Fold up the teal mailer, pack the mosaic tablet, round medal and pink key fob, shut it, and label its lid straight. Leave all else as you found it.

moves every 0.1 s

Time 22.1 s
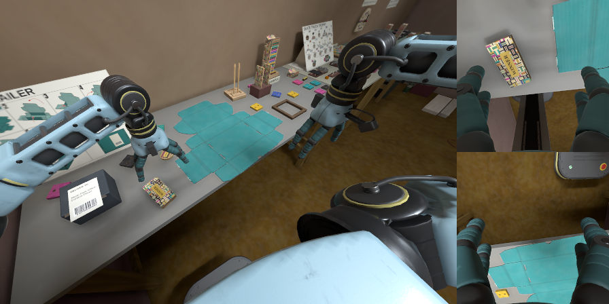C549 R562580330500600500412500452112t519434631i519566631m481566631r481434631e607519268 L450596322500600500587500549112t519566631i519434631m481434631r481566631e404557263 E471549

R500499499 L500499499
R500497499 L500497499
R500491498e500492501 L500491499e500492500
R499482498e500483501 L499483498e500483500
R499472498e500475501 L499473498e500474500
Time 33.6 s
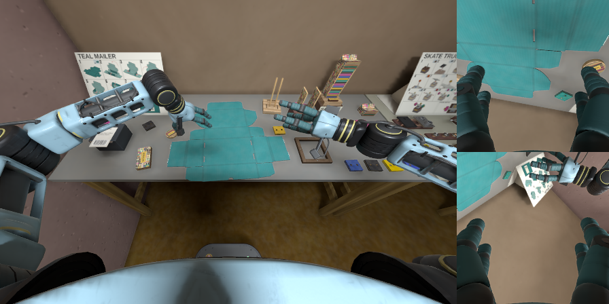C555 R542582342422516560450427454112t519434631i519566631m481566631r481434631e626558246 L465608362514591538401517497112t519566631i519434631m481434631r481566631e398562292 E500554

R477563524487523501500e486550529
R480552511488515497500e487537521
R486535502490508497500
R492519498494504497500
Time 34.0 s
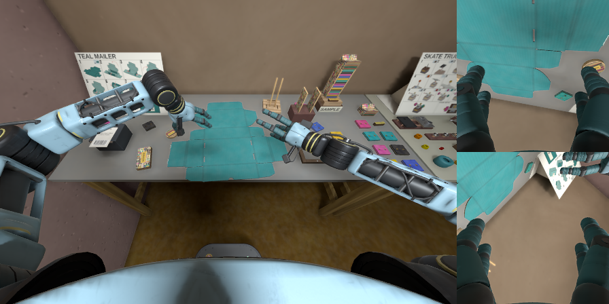C555 R537599349435523572443422474112t519434631i519566631m481566631r481434631e623571254 L465608362515591538401517497112t519566631i519434631m481434631r481566631e398562292 E500554

hold
R499502498
hold
hold
hold
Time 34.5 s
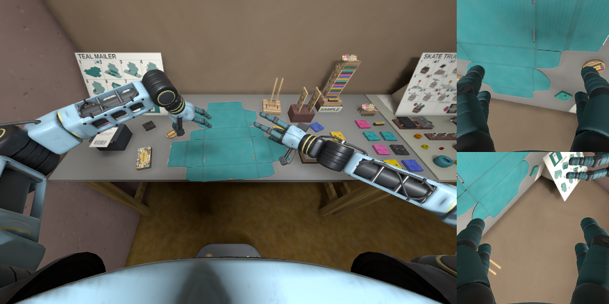C555 R536601349436525573442422477112t519434631i519566631m481566631r481434631e622572254 L465608362515591538401517497112t519566631i519434631m481434631r481566631e398562292 E500554

hold
hold
R499499498
hold
hold
R499499498
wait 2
R501500500
R504502509500503498500
R510506524498508494500
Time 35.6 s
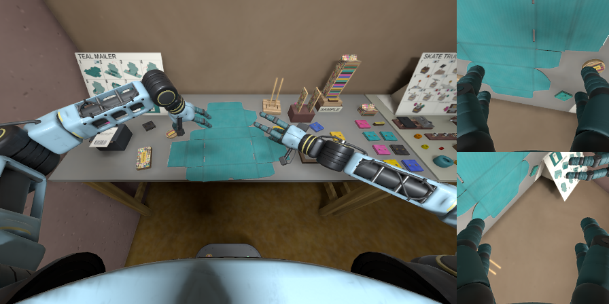C555 R536601350437526573442422477112t519434631i519566631m481566631r481434631e622572254 L465608362515591538401517497112t519566631i519434631m481434631r481566631e398562292 E500554

R514511540495513488500e488510526
R516518551489515481500e482511538
R511523552483513473500
R503524544477506467500
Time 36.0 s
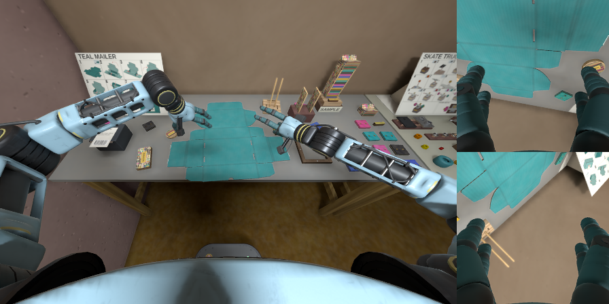C555 R541606364453541578428431492112t519434631i519566631m481566631r481434631e618575264 L465608362514591538401517497112t519566631i519434631m481434631r481566631e398562292 E500554

R492519529472497463500
R485509512469488462500e460475565
R481498497469481464500e460468558
R482488487472479469500e464465547
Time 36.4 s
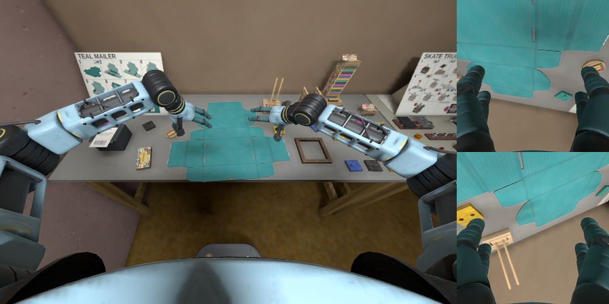C555 R539612371471576558407463503112t519434631i519566631m481566631r481434631e607570283 L465608362514591538401517497112t519566631i519434631m481434631r481566631e398562292 E500554

R486485484478481477500e471470534
R492487487486487485500
hold
R499496496497497497500
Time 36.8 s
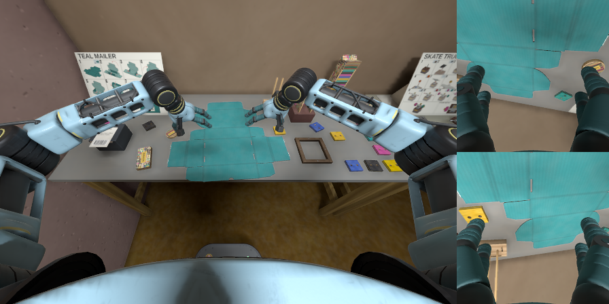C555 R536608366481591537402482492112t519434631i519566631m481566631r481434631e601562291 L465608362515591538401517497112t519566631i519434631m481434631r481566631e399562292 E500554

hold
hold
hold
R500507505 L496507505t500490500i500510500m500509500r500490500
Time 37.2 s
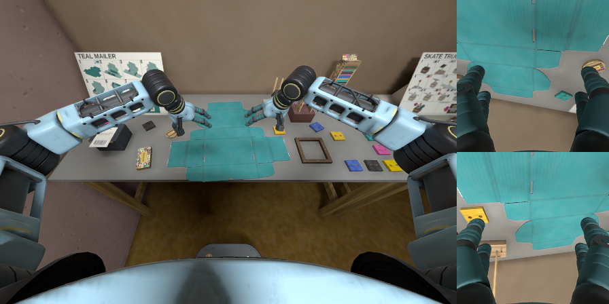C555 R536608366481591536402483491112t519434631i519566631m481566631r481434631e600562292 L465608362515591538401517497112t519566631i519434631m481434631r481566631e398562292 E500554

R499514511 L492515510t500488500i500512500m500512500r500488500
R499521516 L489521515t500489500i500511500m500511500r500489500
R499523519 L487524517t500489500i500511500m500511500r500489500
R499523519 L487524518t500489500i500511500m500511500r500489500
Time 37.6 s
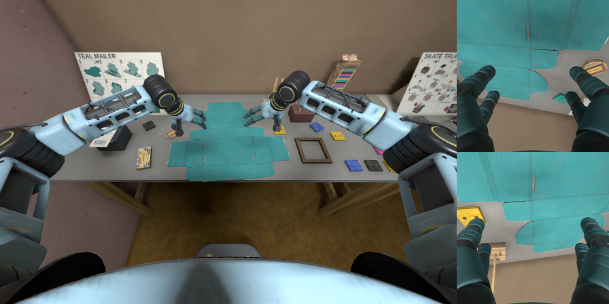C555 R535614371481591536402483491112t519434631i519566631m481566631r481434631e597564293 L462614367515591538401517497085t519550631i519449632m481448631r481551632e399564292 E500554

R499523518 L487524517t500489500i500511500m500511500r500489500
R499523518 L488524517t500489500i500511500m500511500r500489500
R499523518 L488525517t500489500i500511500m500511500r500489500
R499524518500500500500 L489525517t500496500i500510500m500511500r500490500
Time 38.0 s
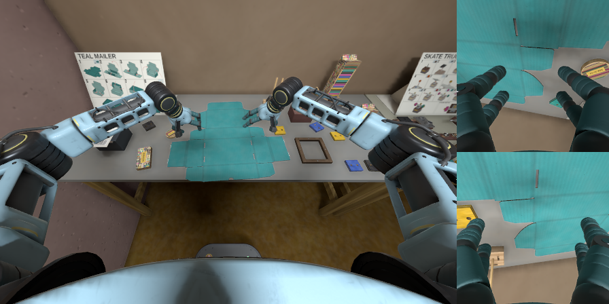C555 R535622377481591536402483491112t519434631i519566631m481566631r481434631e592567296 L458622372515591538401517497059t519536631i519461632m481461632r481539632e401567292 E500554

R499525517 L491526517t500495500i500504500m500504500r500496500
R499525516 L493526517i500504500m500504500r500496500
R499526515 L495527516t500495499i500506499m500506499r500494499
R499526514 L497528515t500499499i500501499m500501499r500499499
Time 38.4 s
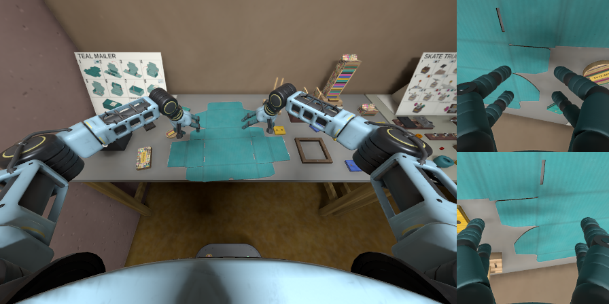C555 R535630383481592535402483491112t519434631i519566631m481566631r481434631e586570298 L456631378515591538401517497049t519532631i519467631m481467631r481533631e404570294 E500554

R499525513 L498527514i500501500m500501500r500499500
R499518509 L499520510t500501500i500499500m500499500
hold
L500503501
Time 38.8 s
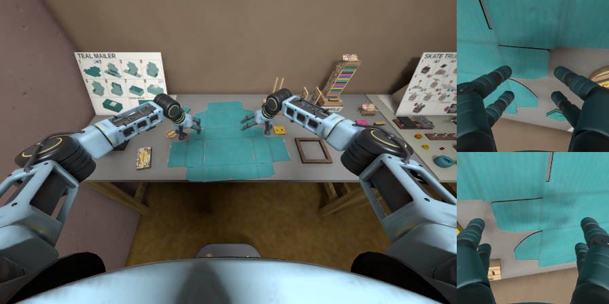C555 R534636386481591535402483491112t519434631i519566631m481566631r481434631e581573299 L456637381515591538401517497050t519533631i519467631m481467631r481533631e409573295 E500554

hold
R501499498
hold
R501500499 L500500499
R500505499 L500505499
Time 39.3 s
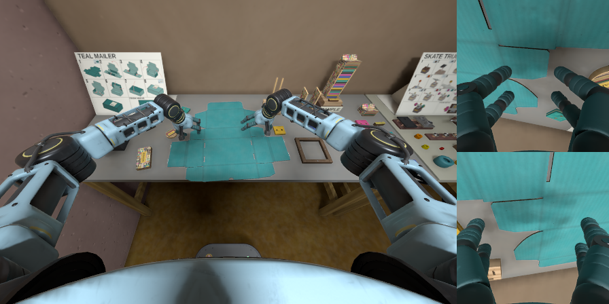C555 R535636386481591536402483491112t519434631i519566631m481566631r481434631e581573299 L456637381515591538401517497050t519533631i519467631m481467631r481533631e409573295 E500554

R500510499 L500510499
R501515498 L501515499
R500516498 L501516498
R496513493 L506512495
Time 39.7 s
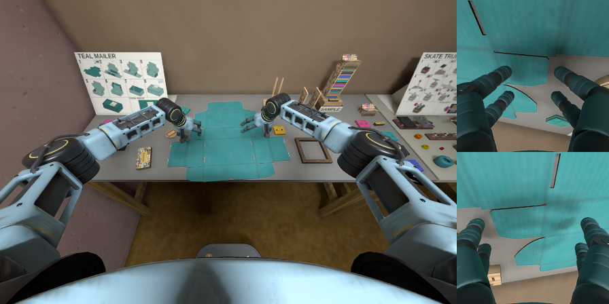C555 R535640386481591536402483491112t519434631i519566631m481566631r481434631e580575299 L456642381515591538401517497050t519533631i519467631m481467631r481533631e410575295 E500554

R492507487e502501499 L510507489
R492502476500501500500 L511503480500501500500
R496501466500502500500 L508502471500502500500
R500501459 L505502465e479498488
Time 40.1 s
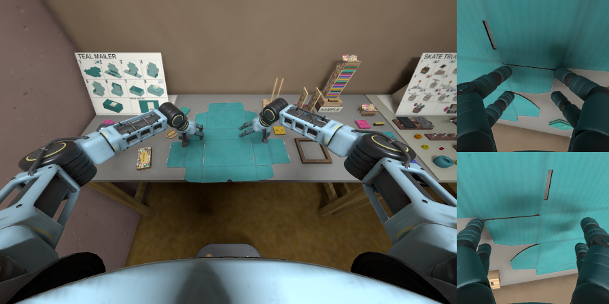C555 R533642379482591536402484492112t518433631i519566631m481566631r481434631e583575297 L459643376515591538401516499050t518533631i519467631m481467631r481533631e408576294 E500554

R502500456500503500500 L503502462500503499500t501500501
R502500454t501502501 L503502461
R502500454499503501500 L503502461499503499500
R502500454499503501500 L503502461499503499500
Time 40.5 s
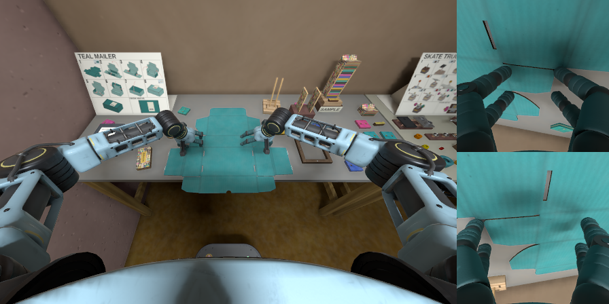C555 R533641366483591537401484494112t518433631i519566631m481566631r481434631e594575292 L459642365516591538401516502050t518533631i519467631m481467631r481533631e400575290 E500554

R502500457499503501500t501502501 L502502463499503499500
R501499468t501502501 L502501472
R499497479499502500500e508496495 L500498483499501498500
R492488482500502498500 L497487494500502492500t502501500
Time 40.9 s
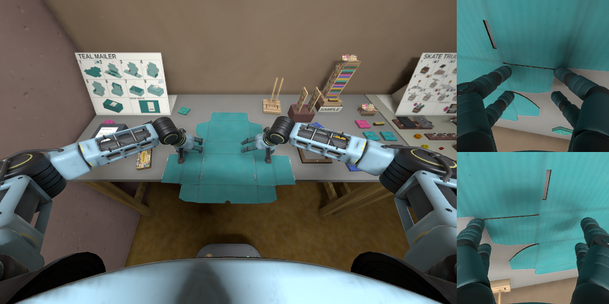C555 R533641356484591537401484497112t519434631i519566631m481566631r481434631e600575288 L460642357517591537402517504050t518533631i519467631m481467631r481533631e396575286 E500554

R483481477501502496500t501502500 L493475502500503485500
R472482464501501495500 L488466511501504479500
R462490453501501494500t500499500 L484463517502504477500t499500500
R457497446501501494500 L481464523503504476500
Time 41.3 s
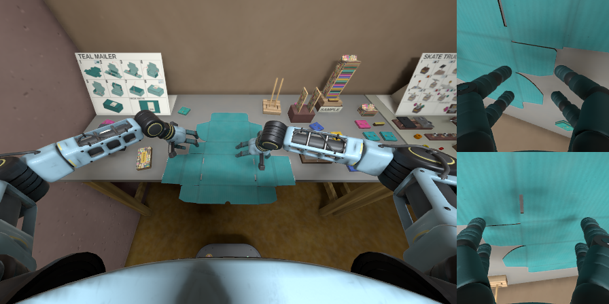C555 R525637346489592538401489498112t519435631i519566631m481566631r481434631e599574289 L457633361537585537407537508051t519534631i519467631m481467631r481533631e391572281 E500554

R454502443501501494500t499499500 L480466526503504476500
R454504442501501494500 L479467528503504476500
R454504442501501494500e460515516 L479468528503504475500
R454504441501501494500e455516515 L479468528503504475500
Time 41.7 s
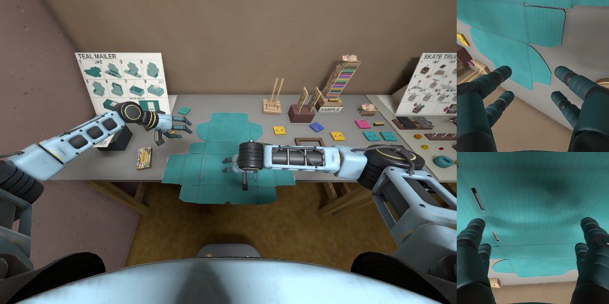C555 R511638328496592540400496499112t518434631i519566631m481566631r481434631e590579293 L451623369559572536420559513051t519534631i519467631m481467631r481533631e389572279 E500554

R457503444501501495500e452516513 L480470526503504476500
R468502458501501496500e463512509 L486477519503503482500
hold
hold
